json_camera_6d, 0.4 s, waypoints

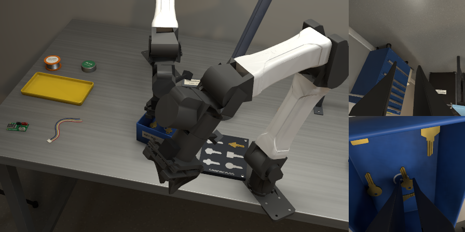R -12 17 1149, 0 87 50, 92 19 -33, 17. L -11 141 824, -52 78 34, 60 62 -50, 28. Camera 796, 5 -75 -66
{"right": {"position": [-0.012, 0.017, 1.149], "rotation": [0.381, -0.459, 0.802, 0.924, 0.191, -0.330], "gripper": 0.017}, "left": {"position": [-0.011, 0.141, 0.824], "rotation": [0.602, 0.052, 0.797, 0.604, 0.624, -0.497], "gripper": 0.028}}

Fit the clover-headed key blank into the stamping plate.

{"right": {"position": [-0.007, 0.012, 1.154], "rotation": [0.277, -0.486, 0.829, 0.956, 0.229, -0.185], "gripper": 0.017}, "left": {"position": [-0.011, 0.141, 0.824], "rotation": [0.603, 0.052, 0.796, 0.603, 0.624, -0.497], "gripper": 0.028}}
